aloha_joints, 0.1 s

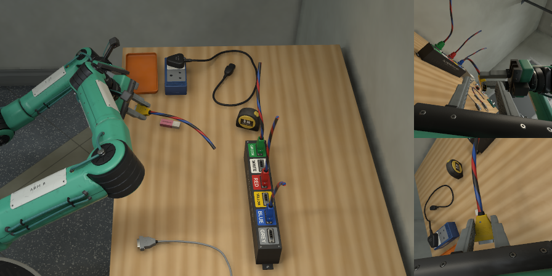R joints 118 26 -110 106 -109 82 -36, 659 -114 162, 63 -22 -75, -73 -50 -46, 27. L joints 41 6 -14 82 -71 66 -23, 686 7 159, 8 -97 25, -78 10 62, 44. Torso joints 515. Camera 27 -1163 1429, 42 51 -75, 79 -62 2
[0.720, 0.109, -0.248, 1.429, -1.232, 1.151, -0.399, 0.40, 2.065, 0.455, -1.920, 1.843, -1.906, 1.427, -0.626, 0.25, 0.515]

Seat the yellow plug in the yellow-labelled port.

[0.704, 0.126, -0.272, 1.482, -1.282, 1.082, -0.295, 0.40, 2.064, 0.415, -1.930, 1.826, -1.987, 1.468, -0.460, 0.00, 0.515]
